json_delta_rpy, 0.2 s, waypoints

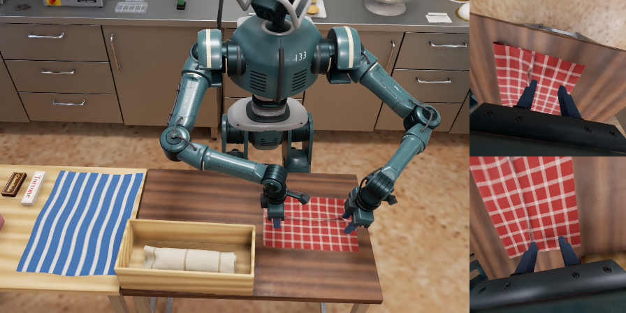R 441 -20 59, -7 11 -99, 99 -10 -9, 42. L 471 195 59, -12 -22 -97, 99 -11 -9, 42. Base. Camera 1245 -200 1171, -69 4 -72, 5 100 1

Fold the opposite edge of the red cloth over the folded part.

{"right": {"position": {"x": 39.1, "y": -3.8, "z": 2.0}, "rotation": {"roll": -0.8, "pitch": -1.3, "yaw": 0.0}}, "left": {"position": {"x": 38.3, "y": -4.7, "z": 2.1}, "rotation": {"roll": 0.6, "pitch": -1.5, "yaw": 0.0}}, "base": {"forward": 0.1, "left": 0.0, "turn_left": 0.0}}
